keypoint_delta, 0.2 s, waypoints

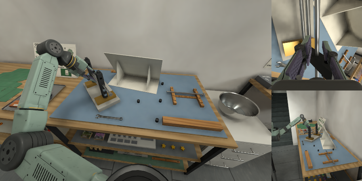R -254 354 534, 40 81 42, 66 -57 48, 26. Base. Camera 560, 0 66 75, 100 0 0

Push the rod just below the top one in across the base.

R510518510500501499500502500 B500500500
